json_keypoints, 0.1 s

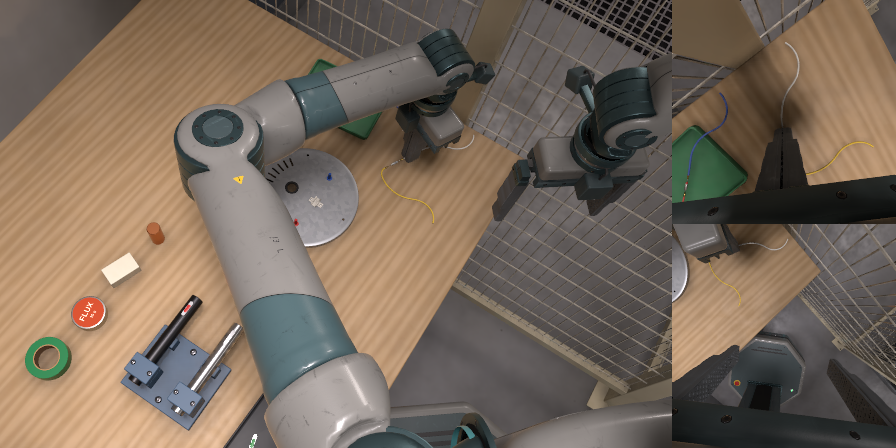R 437 -64 179, 0 0 -100, 0 -100 0, 128. L 623 79 12, 0 0 -100, -90 -43 0, 0. Camera 78 322 1041, 38 -9 -92, -9 -99 6
{"right": {"points": [437.4, -63.9, 298.9, 437.0, 10.0, 178.9, 437.2, -138.0, 179.0]}, "left": {"points": [623.1, 79.0, 132.0, 613.9, 74.8, 12.0, 632.2, 83.4, 12.0]}}

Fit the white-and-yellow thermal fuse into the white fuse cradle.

{"right": {"points": [437.7, -63.7, 298.8, 437.4, 10.1, 178.7, 437.5, -137.9, 178.9]}, "left": {"points": [622.8, 78.7, 131.0, 613.5, 74.6, 11.0, 632.0, 83.4, 11.0]}}
